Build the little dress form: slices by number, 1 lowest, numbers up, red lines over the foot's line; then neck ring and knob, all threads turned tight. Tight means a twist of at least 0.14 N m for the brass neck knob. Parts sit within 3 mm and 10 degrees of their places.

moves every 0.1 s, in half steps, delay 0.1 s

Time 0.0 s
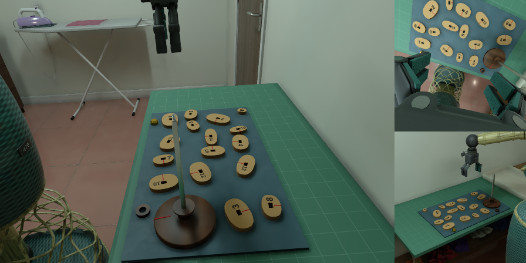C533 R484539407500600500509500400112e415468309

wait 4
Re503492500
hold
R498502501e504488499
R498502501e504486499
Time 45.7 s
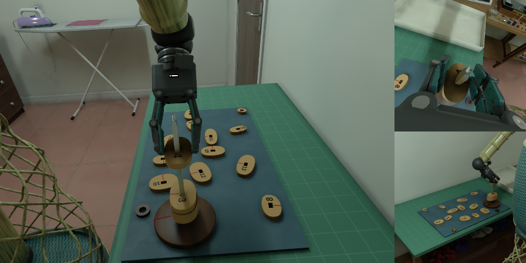C533 R490570348503570428400499495050e468447304

R498594501e518568519
R500570500e512554511
R500544500
R498518501
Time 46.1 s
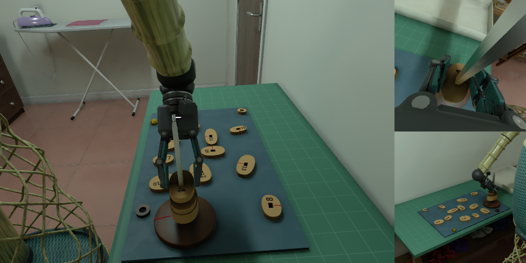C533 R490590348503570428400499495050e472462309

hold
hold
hold
hold
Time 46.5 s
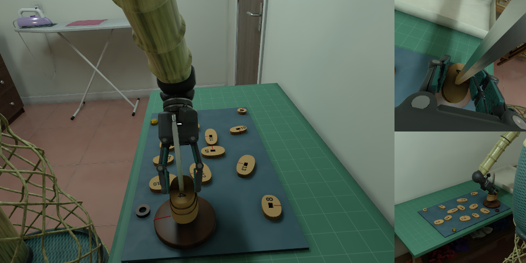C533 R490592348503570429400500495050e472463310

hold
hold
R501498502
hold
hold
R498498501500500500536
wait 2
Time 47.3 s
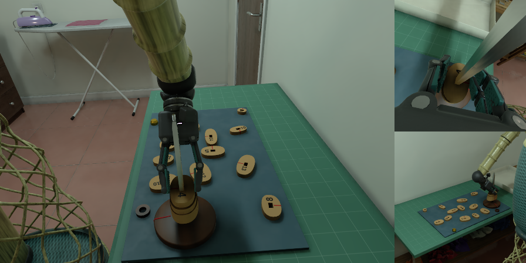C533 R490592348503570429400499495050e472463310

hold
hold
hold
hold
R500500500
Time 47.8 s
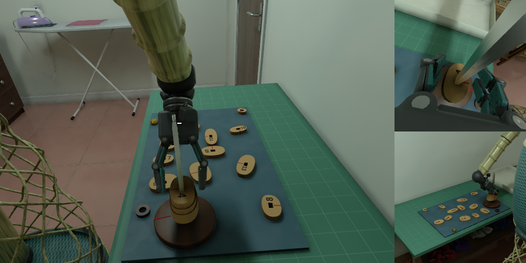C533 R490592348503570429400499495080e472463310

R500498503
R500484516
R500468534
R498452561
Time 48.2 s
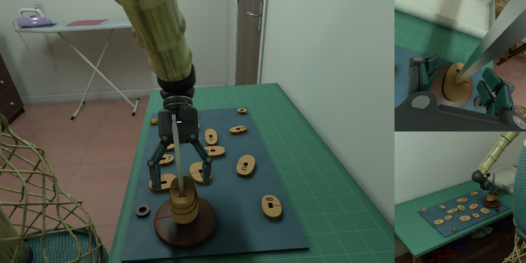C533 R490591350503570429400500495086e473462310

R503446586
R515464607500498500500
R524494617e517522590
R531520620e517546600
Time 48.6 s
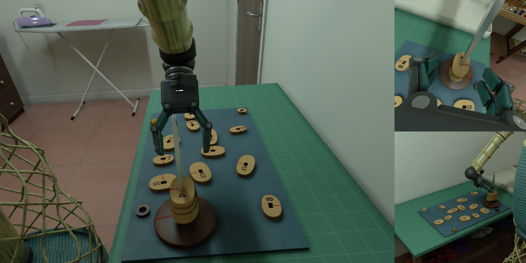C533 R492581367504570429400500494086e474458322

R534538614
R535554609502498499500
R535564603
R538572596
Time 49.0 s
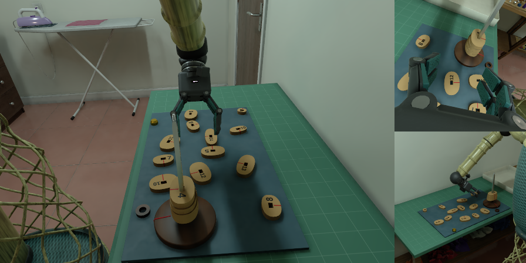C533 R499588393504570429400499494086e477469345

R537576589
R527566571502496499500
R519548549
R511524522
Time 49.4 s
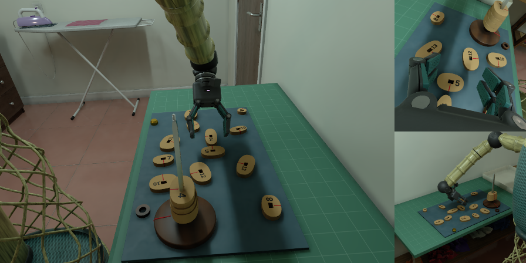C533 R507604412504570429400499493086e476486365

R504508505
hold
hold
hold
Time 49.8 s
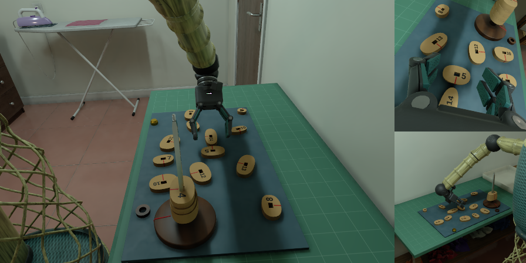C533 R508607415505571429400499492086e475489368

hold
hold
hold
hold
R501516486
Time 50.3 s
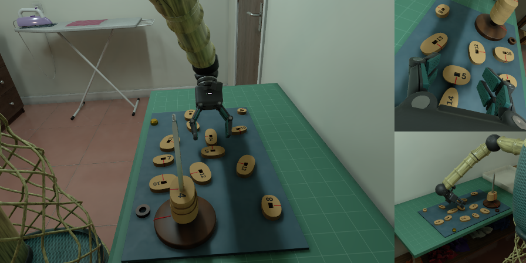C533 R508607415505571430400500492086e475489368

R504532473499500498500
R504534473
R502528483
R498520491
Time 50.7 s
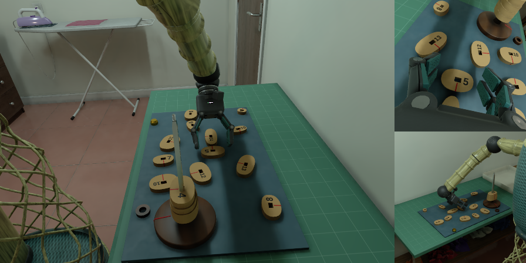C533 R509613410506570429400500492086e475492367

R499512496
hold
R500502500
hold
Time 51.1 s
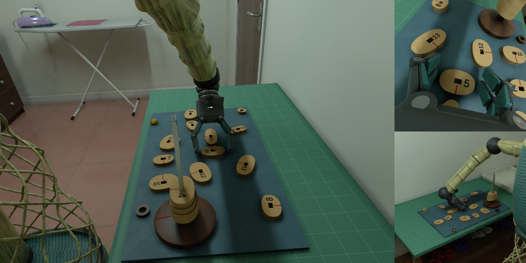C533 R509615409506570429400500492086e475494366

hold
R500498500500500500480
hold
hold
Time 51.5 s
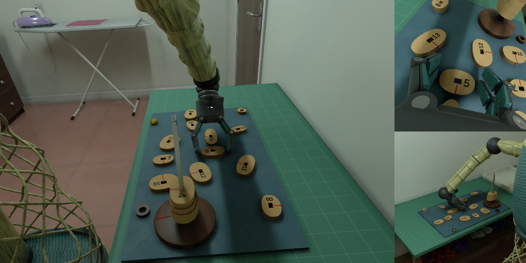C533 R509615409506570429400500492077e475495366

hold
R500496500
R500478500500500500494
R500452500500496500500
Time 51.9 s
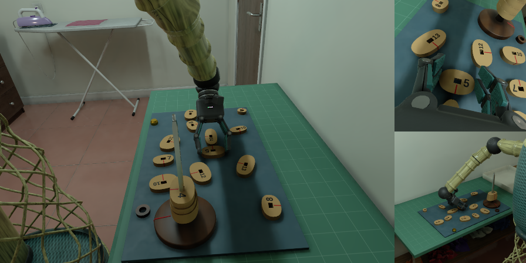C533 R509614409506570429400500492071e475494366

R496420493500482500500
R493392482500468500500
R491384474501458502500e507384445
R490386466498454501500
